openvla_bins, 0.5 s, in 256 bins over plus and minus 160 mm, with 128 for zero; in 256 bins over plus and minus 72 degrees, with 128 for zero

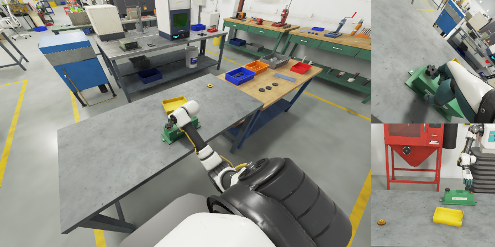R -64 25 769, 0 68 73, -72 -51 48, 30, tips 15 13 124, 17 73 125, 6 43 74, -10 40 66, -21 39 60. Base. Head -36 47. Camera 709, 0 -68 -74

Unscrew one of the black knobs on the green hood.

109 121 135 128 128 128 93 128 128 128 127 134 128 128 128 128 128 128 128 128 128 128 128 128 128 128 128
